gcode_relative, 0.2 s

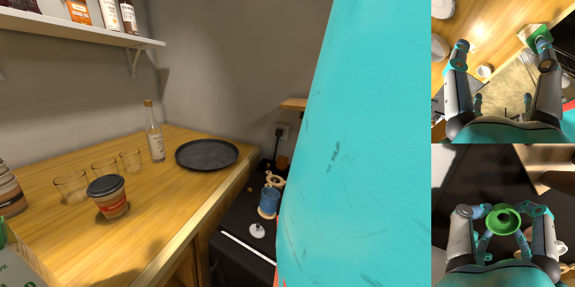R -158 -621 40, 0 1 -100, 100 -2 0, 53, tips 0 -33 123, 33 0 123, 0 34 123, -33 0 123. L 477 103 428, 0 0 -100, 0 -100 0, 126, tips 0 73 123, 73 0 123, 0 -73 123, -73 0 123. Base. Head -58 25. Camera 124 -78 445, 48 -77 -42, -85 -53 0

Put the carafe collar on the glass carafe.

T1 G91 G1 X21.1 Y6.8 Z17.1 A0.0 B0.0 C0.0 S38.3
